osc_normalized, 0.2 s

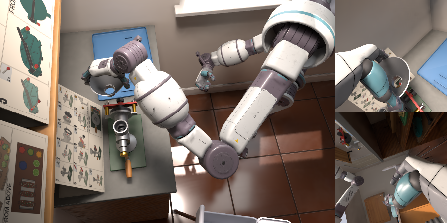R 287 129 762, -60 42 68, 13 89 -43, 20, tips 21 30 153, 22 87 155, 8 54 93. L 558 584 1202, 1 -1 -100, -94 -33 0, 119, tips 21 15 150, 30 -134 150, 6 -120 154. Base. Camera 56 1025 2225, 21 -39 -90, -87 -49 0

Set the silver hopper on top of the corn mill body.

[0.000, 0.000, 0.000, 0.000, 0.000, 0.000, 0.67, 0.000, 0.000, 0.000, 0.000, 0.000, 0.000, 0.000, 0.000, 0.000, -0.198, 0.180, 0.000, 0.000, 0.000, 0.000, -0.79, 0.000, 0.000, 0.000, 0.000, 0.000, 0.000, 0.000, 0.000, 0.000, 0.000, 0.000, 0.000]
